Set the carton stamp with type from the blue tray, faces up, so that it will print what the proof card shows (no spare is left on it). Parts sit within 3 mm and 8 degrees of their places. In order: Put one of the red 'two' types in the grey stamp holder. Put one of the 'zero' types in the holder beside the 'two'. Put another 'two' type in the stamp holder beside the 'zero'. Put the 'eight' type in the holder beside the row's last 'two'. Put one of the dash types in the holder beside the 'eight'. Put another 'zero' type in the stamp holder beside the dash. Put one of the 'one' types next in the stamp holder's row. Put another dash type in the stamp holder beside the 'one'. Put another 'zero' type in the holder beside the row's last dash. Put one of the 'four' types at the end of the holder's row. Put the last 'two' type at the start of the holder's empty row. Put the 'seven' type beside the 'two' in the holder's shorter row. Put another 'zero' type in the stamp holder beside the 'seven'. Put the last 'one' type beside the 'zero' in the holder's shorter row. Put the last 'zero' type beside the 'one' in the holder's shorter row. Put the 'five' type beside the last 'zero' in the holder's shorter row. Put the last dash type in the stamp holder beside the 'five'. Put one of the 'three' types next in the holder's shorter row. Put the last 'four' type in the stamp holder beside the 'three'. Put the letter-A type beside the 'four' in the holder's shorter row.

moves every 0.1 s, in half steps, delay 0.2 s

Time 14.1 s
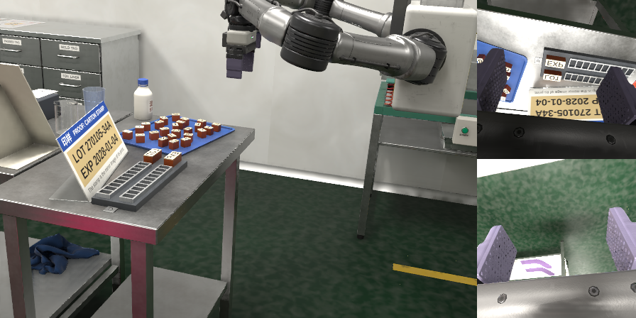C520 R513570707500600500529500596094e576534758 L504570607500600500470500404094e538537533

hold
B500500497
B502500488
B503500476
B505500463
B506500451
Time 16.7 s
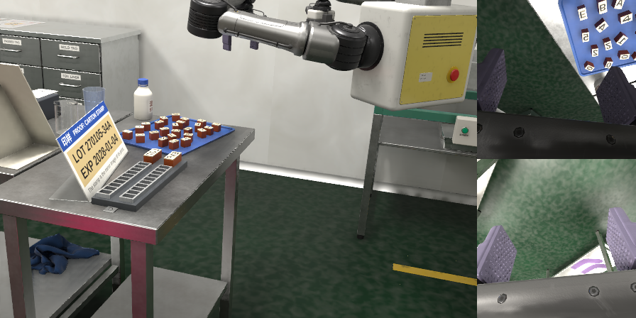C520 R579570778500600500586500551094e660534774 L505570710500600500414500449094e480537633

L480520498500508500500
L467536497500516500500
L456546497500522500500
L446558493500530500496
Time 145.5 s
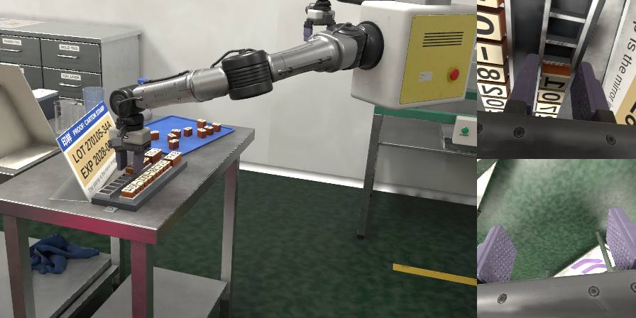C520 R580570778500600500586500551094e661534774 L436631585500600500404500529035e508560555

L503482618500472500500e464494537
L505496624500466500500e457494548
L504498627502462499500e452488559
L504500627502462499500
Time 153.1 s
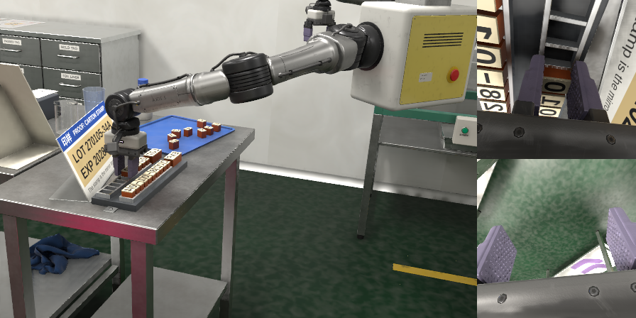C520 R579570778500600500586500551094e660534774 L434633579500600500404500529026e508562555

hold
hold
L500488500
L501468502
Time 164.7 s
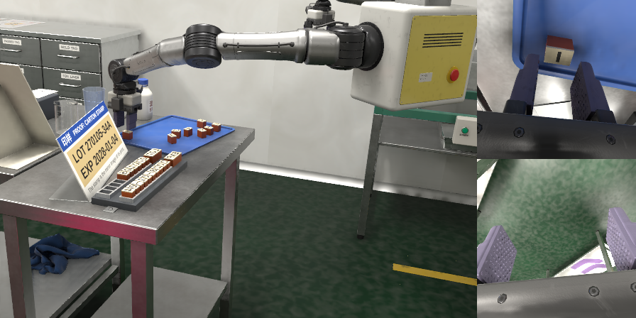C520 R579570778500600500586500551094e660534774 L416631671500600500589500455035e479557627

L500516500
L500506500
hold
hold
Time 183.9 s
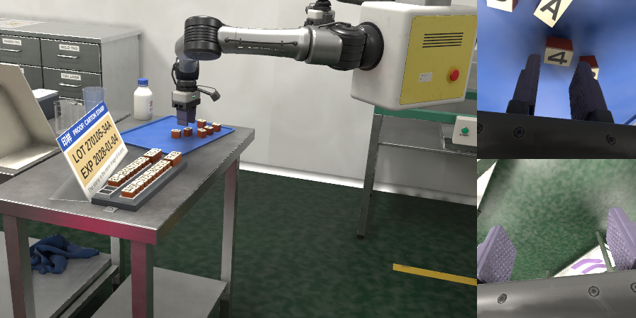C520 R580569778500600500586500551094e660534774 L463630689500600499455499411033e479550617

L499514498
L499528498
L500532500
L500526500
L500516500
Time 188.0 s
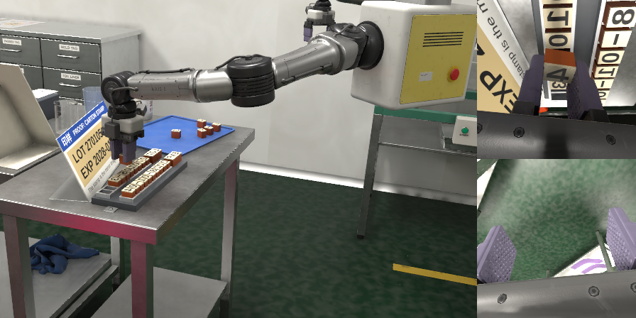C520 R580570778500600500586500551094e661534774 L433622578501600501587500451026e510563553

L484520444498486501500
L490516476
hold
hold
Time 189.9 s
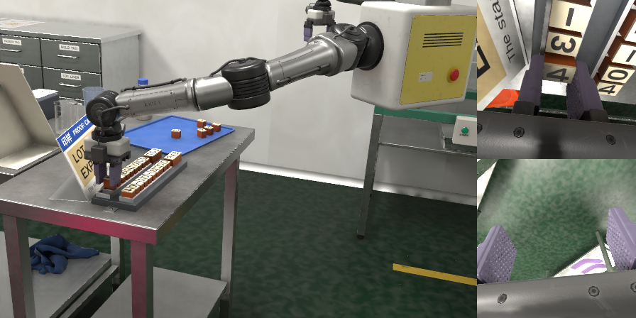C520 R580570778500600500586500551094e660534774 L427630558500600500596500471026e507565556

L499508503
L500506500
L500502500
hold
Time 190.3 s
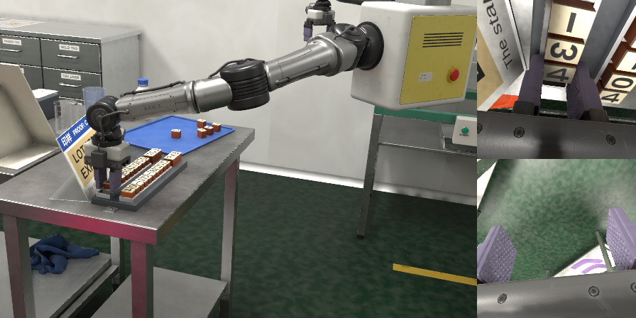C520 R580570778500600500586500551094e660534774 L427633557500600500596500471026e507566557

hold
L500502500500500500510
L500502500500500500508
hold
hold
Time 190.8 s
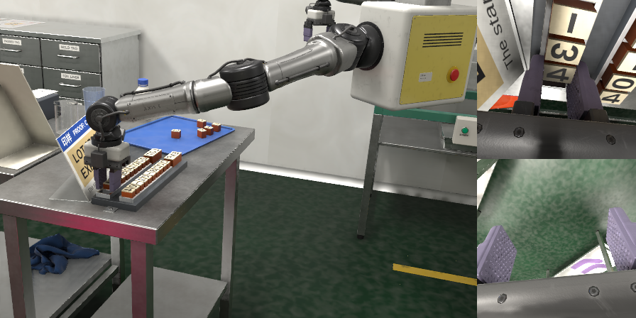C520 R579570778500600500586500551094e660534774 L427633557500600500596500471026e506566557

L500486500
L501464502
L510452524502502499500
L524452561508504497500
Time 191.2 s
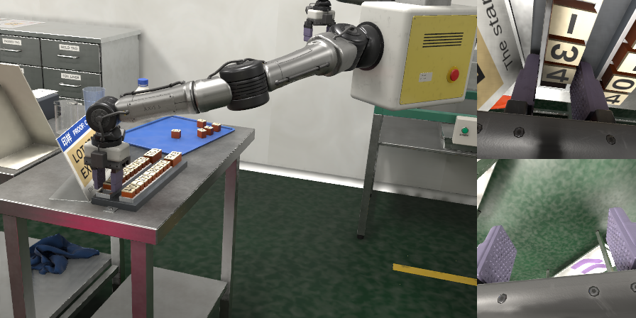C520 R580570778500600500586500551094e660534774 L427633558500600500596500471034e507566557

L537464597511506495500
L545480621513512494500e519510486
L548494630513516494500
L549500632513518494500
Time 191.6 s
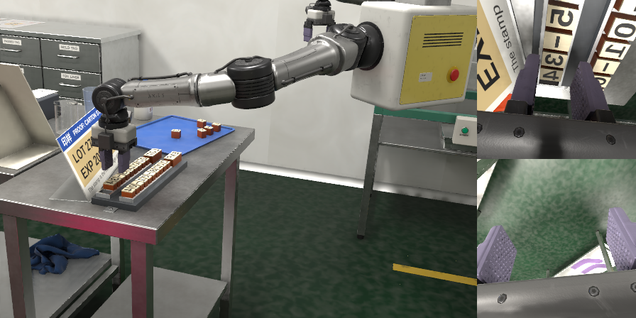C520 R580570778500600500586500551094e660534774 L432623568501600504595500468034e510564553

L551500631513520494500
L549500632513520494500e485502514
L549500632512520493500e478500521
L549500632512520493500e469498529
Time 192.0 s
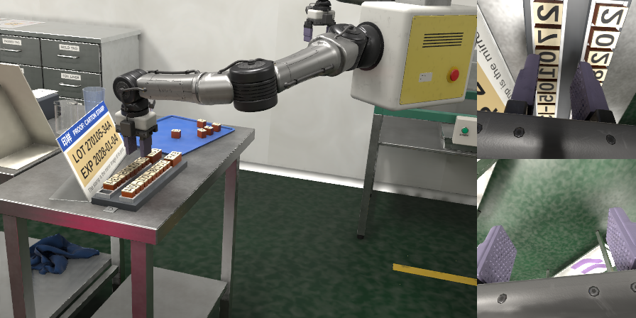C520 R580570778500600500586500551094e660534774 L442622595506599512590500457034e511565552

L551500631512520493500e465492534
L550500629512520493500e457486544
L549500632512522493500e452478551
L548500630511520491500e445466563
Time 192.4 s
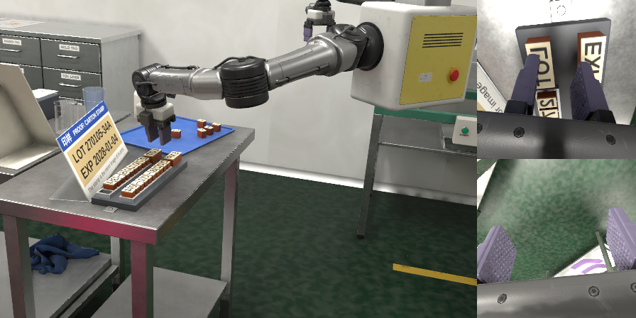C520 R580570778500600500586500551094e660534774 L452622621512598518583500445034e505564558

L550498629511520491500e443460571
L550498629511520491500e445462582
L551500631511520491500
L551500631510520489500
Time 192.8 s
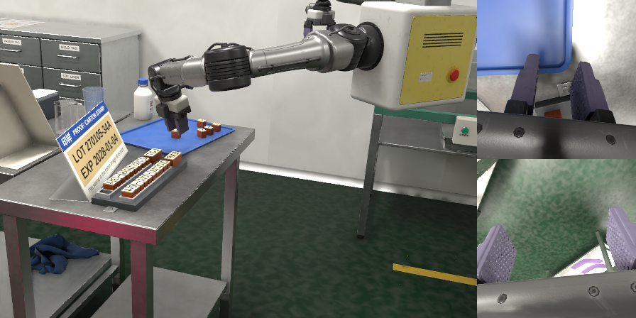C520 R579570778500600500586500551094e660534774 L462622647521595522574500433034e495558570

L551504626510518489500
L547510620510514489500
L537520597507510493500
L522532562
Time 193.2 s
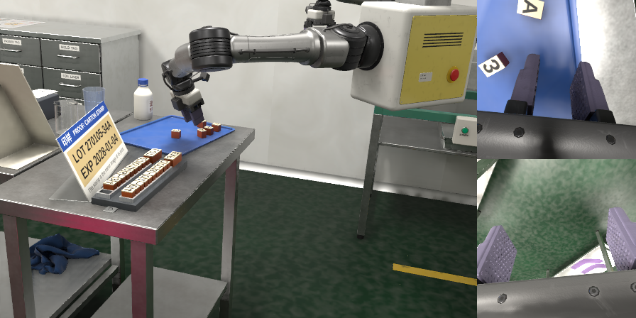C520 R579570778500600500586500551094e660534774 L473622674531592525564499423034e484552590

L511530529502502499500
L503518508
hold
hold
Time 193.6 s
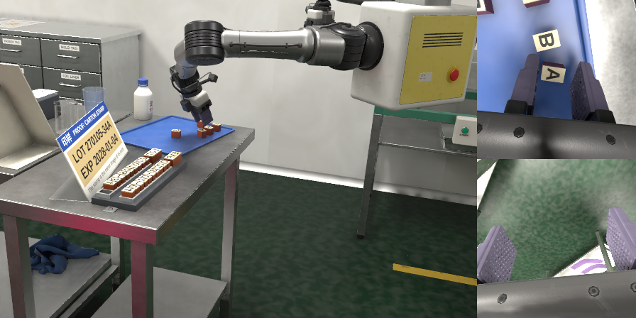C520 R580569778500600500586500551094e660534774 L479628688535590526560500420034e480551604

hold
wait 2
L499498498
hold
hold
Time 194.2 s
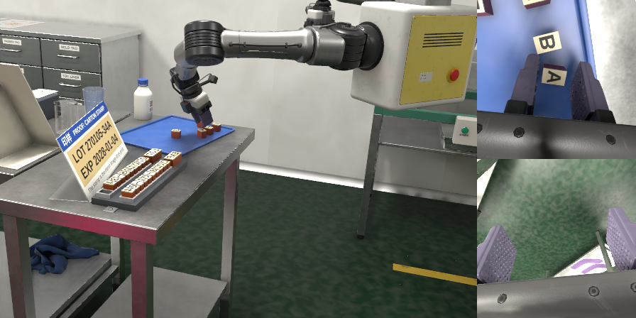C520 R580570778500600500586500551094e660534774 L478628688535590526560500420034e480551605

hold
L502516499
L502530499
L502534499
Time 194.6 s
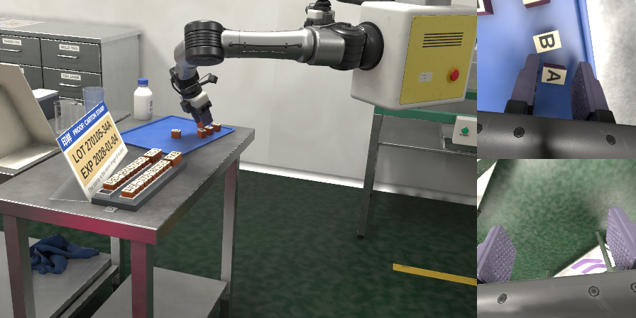C520 R580570778500600500586500551094e660534774 L478628688535590526560500420034e480551604

L502526499
L500514500
hold
hold
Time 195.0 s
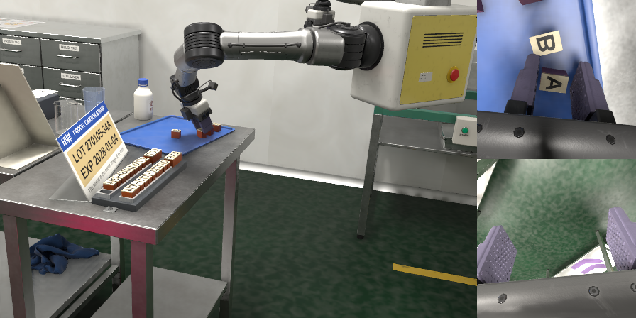C520 R580570778500600500586500551094e660534774 L479634688535590526560500420034e480553606

hold
L500500500500500500496
hold
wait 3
L500500500500500500496
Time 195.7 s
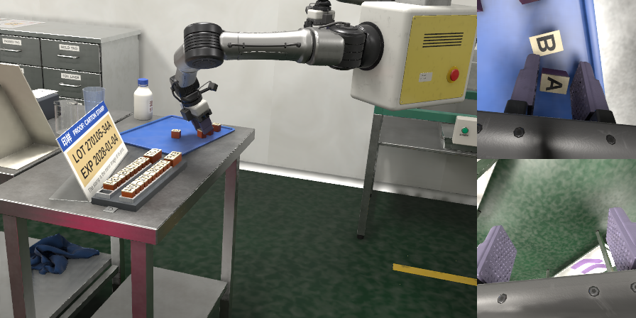C520 R580570778500600500586500551094e660534774 L479634688535590526560500420032e480553607

hold
L500500500500500500496
hold
L500500500500500500496
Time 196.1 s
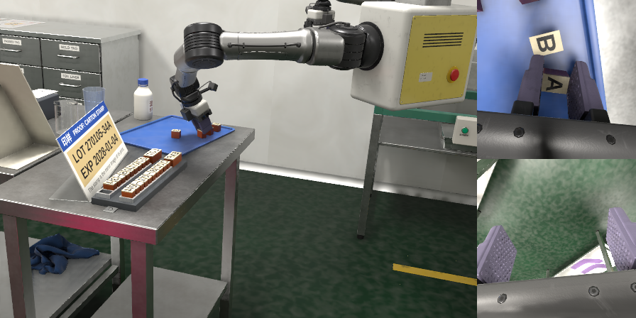C520 R580570778500600500586500551094e660534774 L479634688535590526560500420027e480553607

hold
L500496500
L500484500
L500464500
L497448492500502500500
L492438479500504500500
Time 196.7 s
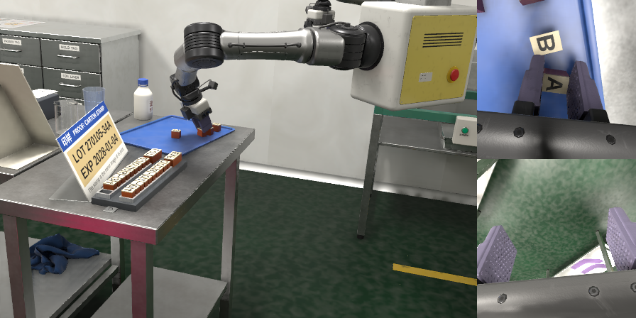C520 R580570778500600500586500551094e660534774 L479632688535590526560500420026e480553606

L482444448500514500500
L468462411500526500500
L460482383500542500500
L455496372500556500500
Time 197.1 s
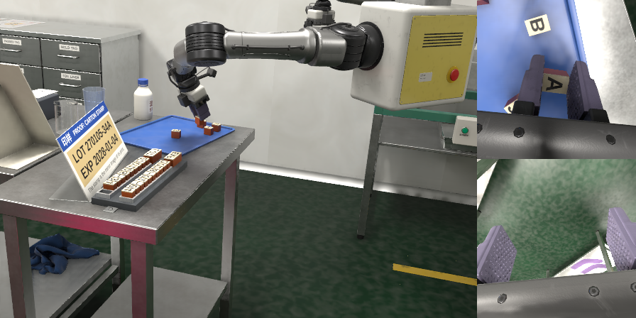C520 R580569778500600500586500551094e661534774 L476621681537590524555500416026e482551598

L457500371498568501500
L454502371497574499500
L454502371497578499500
L451502368500580500500
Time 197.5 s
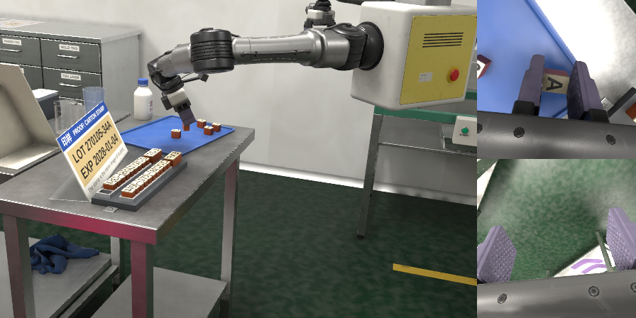C520 R580570778500600500586500551094e661534774 L467619655543590508517501402026e486553585

L451502368500578500500
L451500368498578501500
L452500370498578501500e524512464
L449502369498580501500e525516461
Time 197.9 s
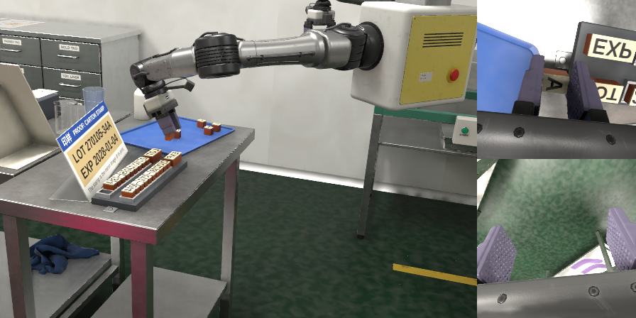C520 R580570778500600500586500551094e660534774 L457619628541590485464501407026e490554578

L447502370498580501500e531514455
L447502370498578501500e534510453
L445500371498578501500e535512454
L445500374498578501500
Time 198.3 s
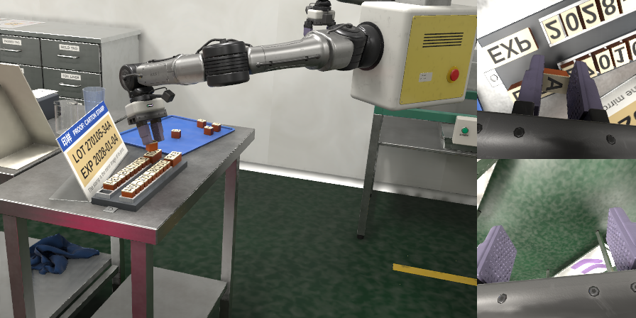C520 R580570778500600500586500551094e660534774 L447619602527590465420501440026e495557569

L446500376499578503500
L445502374499578503500
L446502376499570503500
L448504384498558501500e526504474
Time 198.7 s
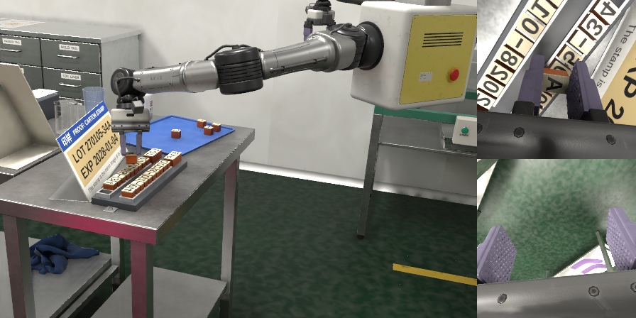C520 R579570778500600500586500551094e661534774 L436619576505590457401500489026e503558560

L457510404499542503500
L469518435499528503500
L482518464
L493510488498506501500
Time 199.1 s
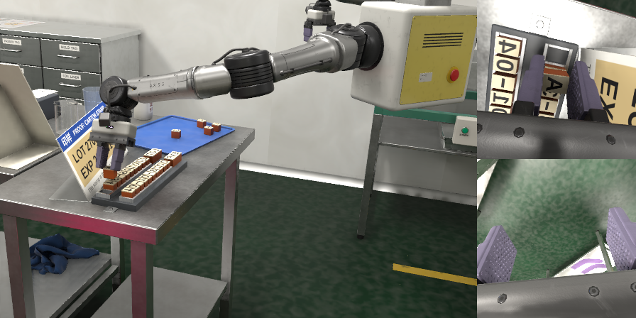C520 R580570778500600500586500551094e660534774 L427621554489590458403500525026e509559554

hold
L498500501
hold
L498508501
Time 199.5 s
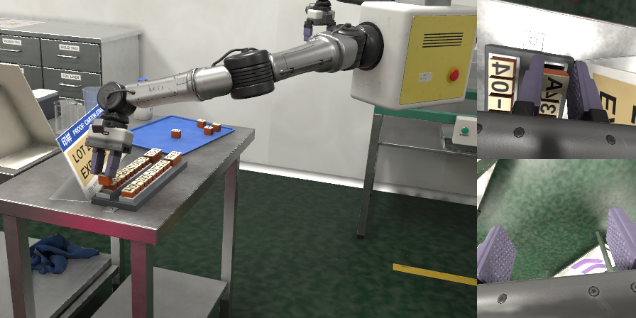C520 R580570778500600500586500551094e660534774 L426623551487590458404500530026e509559554

L499520503
L501526502
L500524500
L500520500
L500516500
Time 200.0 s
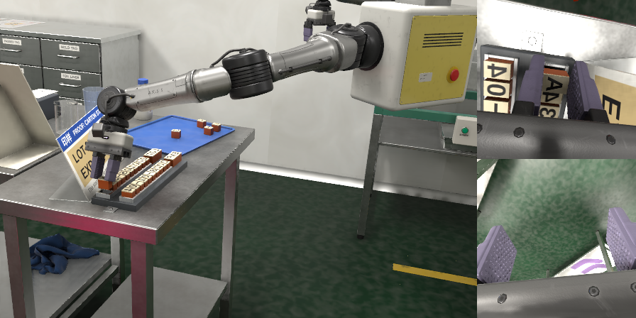C520 R580570778500600500586500551094e660534774 L426626551487590458404500529026e508559555

L500514500
L500510500
L500508500
hold
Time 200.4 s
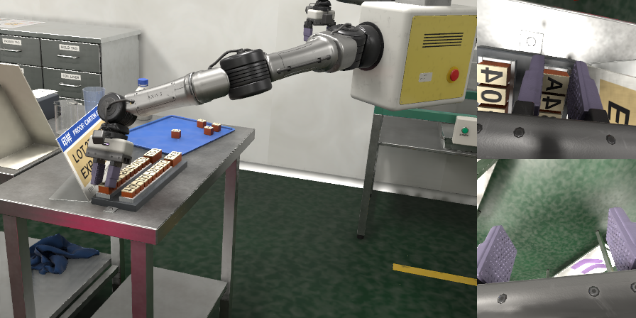C520 R580570778500600500586500551094e660534774 L426630551487590458404500530026e507560556

hold
hold
L500502500502500499512
hold
hold
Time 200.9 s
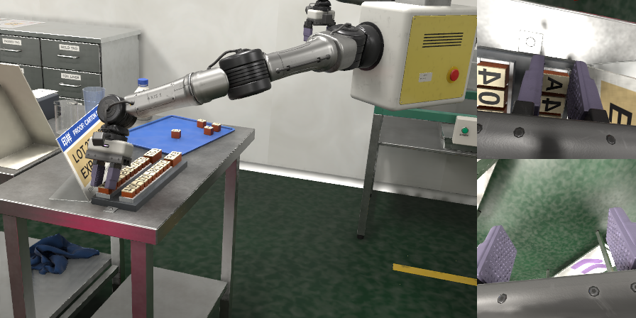C520 R579570778500600500586500551094e660534774 L425631551487590458404500530026e506560556

hold
hold
hold
L500488500
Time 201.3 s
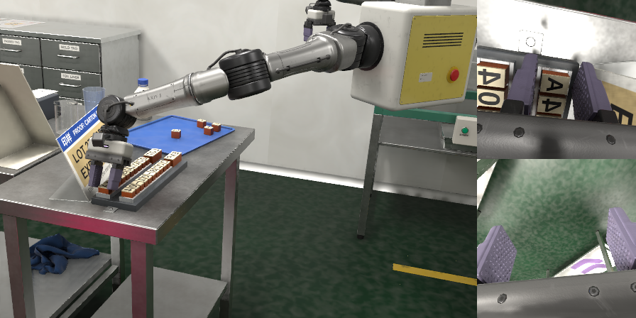C520 R580570778500600500586500551094e660534774 L426631551487590458404500530038e506560556

L500470500
L506448499e517496482
L511428495e526494474
L526414493508500497500e543496464
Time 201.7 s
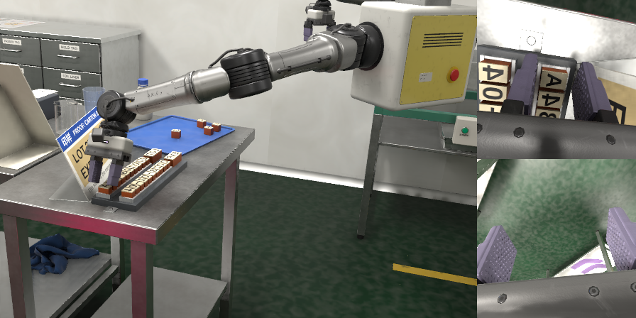C520 R580569778500600500586500551094e660534774 L426627551487590458404500530038e507559555

L547408489524500492500
L564410486536498489500
L573420485539500487500
L566436489542500488500
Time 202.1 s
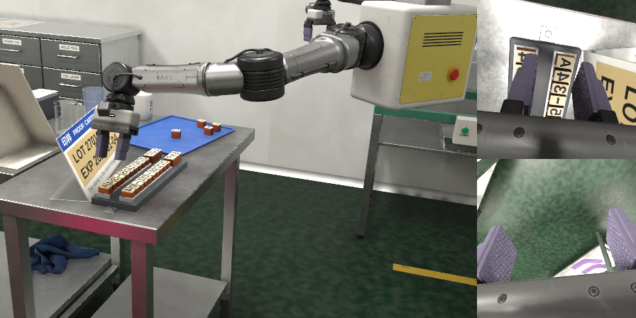C520 R579569778500600500586500551094e660533774 L432609550490594468404500530038e515558548

L551456494542500488500
L532474499533500489500
L514488500517500494500
hold
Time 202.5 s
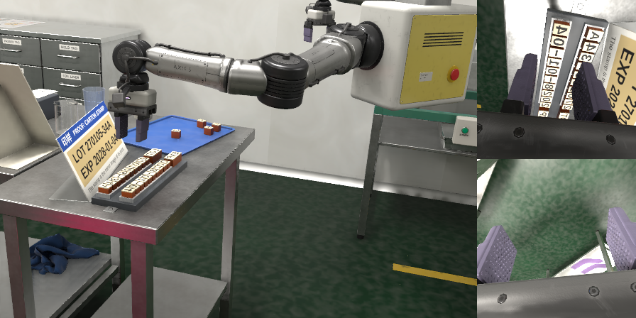C520 R580570778500600500586500551094e661534774 L444598548497600492404499529038e526559541

hold
hold
hold
hold
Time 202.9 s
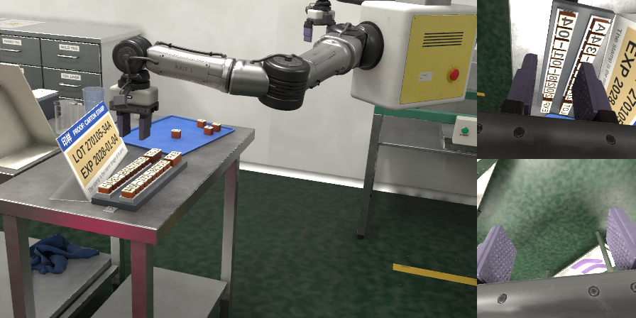C520 R580570778500600500586500551094e661534774 L446596548500600500404499529038e527560541

hold
hold
hold
hold
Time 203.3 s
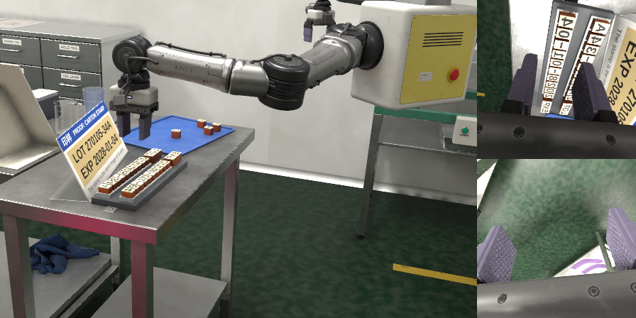C520 R580570778500600500586500551094e660534774 L446596548500600500404500529038e527560541

hold
hold
hold
hold
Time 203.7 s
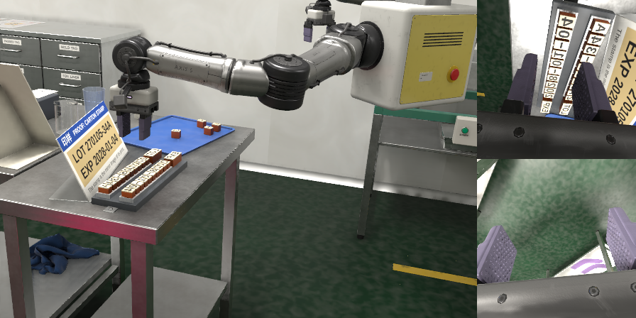C520 R580570778500600500586500551094e660534774 L446596548500600500404500529038e527560541

done
